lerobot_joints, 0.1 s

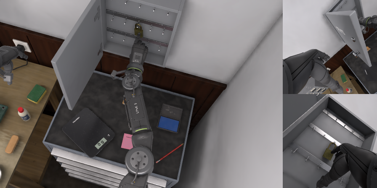R joints 93 9 -97 36 -4 -21 107, 852 -90 407, 81 15 -57, 58 -3 82, 60, tips 12 -11 103, 13 88 104, 5 36 63, -9 34 55, -18 33 50. L joints 159 36 -131 84 118 -73 35, 525 220 575, 0 0 -100, -100 0 0, 81, tips 13 10 103, 18 -89 104, 3 -89 105, -11 -90 102, -24 -88 86. Torso joints 923. Camera 170 -210 1351, 45 4 -89, 26 -96 9
{"right_j1.pos": 92.6, "right_j2.pos": 9.4, "right_j3.pos": -96.8, "right_j4.pos": 36.3, "right_j5.pos": -4.5, "right_j6.pos": -21.3, "right_j7.pos": 107.3, "right_grip.pos": 75, "right_thumb_x.pos": 12.5, "right_thumb_y.pos": -10.5, "right_thumb_z.pos": 103.0, "right_index_x.pos": 12.8, "right_index_y.pos": 88.4, "right_index_z.pos": 104.0, "right_middle_x.pos": 5.1, "right_middle_y.pos": 36.5, "right_middle_z.pos": 62.6, "right_ring_x.pos": -8.6, "right_ring_y.pos": 33.9, "right_ring_z.pos": 55.4, "right_little_x.pos": -17.6, "right_little_y.pos": 32.8, "right_little_z.pos": 50.0, "left_j1.pos": 158.6, "left_j2.pos": 35.7, "left_j3.pos": -131.4, "left_j4.pos": 84.1, "left_j5.pos": 118.5, "left_j6.pos": -73.2, "left_j7.pos": 34.8, "left_grip.pos": 100, "left_thumb_x.pos": 12.6, "left_thumb_y.pos": 10.3, "left_thumb_z.pos": 103.3, "left_index_x.pos": 17.7, "left_index_y.pos": -89.0, "left_index_z.pos": 104.3, "left_middle_x.pos": 3.4, "left_middle_y.pos": -89.5, "left_middle_z.pos": 105.3, "left_ring_x.pos": -10.5, "left_ring_y.pos": -90.1, "left_ring_z.pos": 102.1, "left_little_x.pos": -23.7, "left_little_y.pos": -87.9, "left_little_z.pos": 85.8, "t1.pos": 923.5}

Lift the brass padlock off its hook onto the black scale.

{"right_j1.pos": 93.7, "right_j2.pos": 11.1, "right_j3.pos": -97.3, "right_j4.pos": 40.5, "right_j5.pos": -2.2, "right_j6.pos": -23.7, "right_j7.pos": 105.7, "right_grip.pos": 74, "right_thumb_x.pos": 12.6, "right_thumb_y.pos": -10.7, "right_thumb_z.pos": 102.8, "right_index_x.pos": 12.7, "right_index_y.pos": 89.1, "right_index_z.pos": 103.4, "right_middle_x.pos": 5.2, "right_middle_y.pos": 36.4, "right_middle_z.pos": 62.7, "right_ring_x.pos": -7.9, "right_ring_y.pos": 33.6, "right_ring_z.pos": 55.4, "right_little_x.pos": -17.3, "right_little_y.pos": 32.8, "right_little_z.pos": 50.0, "left_j1.pos": 158.7, "left_j2.pos": 35.7, "left_j3.pos": -131.4, "left_j4.pos": 84.1, "left_j5.pos": 118.5, "left_j6.pos": -73.2, "left_j7.pos": 34.8, "left_grip.pos": 100, "left_thumb_x.pos": 12.6, "left_thumb_y.pos": 10.3, "left_thumb_z.pos": 103.3, "left_index_x.pos": 17.7, "left_index_y.pos": -89.0, "left_index_z.pos": 104.3, "left_middle_x.pos": 3.4, "left_middle_y.pos": -89.5, "left_middle_z.pos": 105.3, "left_ring_x.pos": -10.5, "left_ring_y.pos": -90.1, "left_ring_z.pos": 102.1, "left_little_x.pos": -23.6, "left_little_y.pos": -87.9, "left_little_z.pos": 85.8, "t1.pos": 923.5}
